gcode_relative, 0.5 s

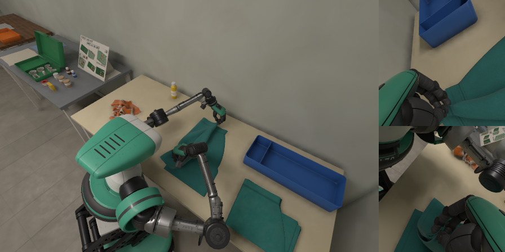R 367 -51 925, 0 0 -100, -28 96 0, 0, tips 13 49 120, 26 54 123, 3 59 126, -12 53 122, -28 54 109. L 751 111 875, -1 0 -100, -56 83 1, 0, tips 15 -49 120, 23 -58 126, 5 -57 125, -12 -51 122, -27 -54 109. Base. Camera 134 -513 1761, 36 57 -74, 85 -52 1

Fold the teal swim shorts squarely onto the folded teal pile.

T1 G91 G1 X17.7 Y-54.4 Z-22.1 A0.3 B0.0 C0.3 S0.0
T2 G91 G1 X3.9 Y-11.9 Z-11.4 A-0.2 B-0.2 C-1.3 S0.0
